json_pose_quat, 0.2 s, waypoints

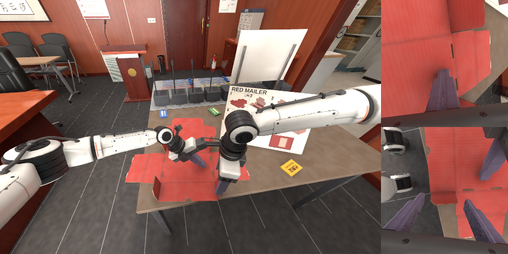R 359 -125 102, 1 3 -100, 97 -25 1, 82. L 473 -88 17, -4 -62 -78, -4 -78 62, 0. Base. Head -4 42. Camera 151 -5 553, 74 -5 -67, -7 -100 0
{"right": {"position": [0.359, -0.125, 0.102], "rotation": [0.007, -0.792, -0.611, -0.014], "gripper": 0.082}, "left": {"position": [0.473, -0.088, 0.017], "rotation": [0.331, 0.943, -0.026, -0.012], "gripper": 0.000}, "base": [0.000, 0.000, 0.000], "head": [-0.071, 0.739]}

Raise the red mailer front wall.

{"right": {"position": [0.359, -0.130, 0.085], "rotation": [-0.003, -0.732, -0.681, -0.006]}, "left": {"position": [0.472, -0.088, 0.000], "rotation": [0.326, 0.945, -0.026, -0.013], "gripper": 0.005}}
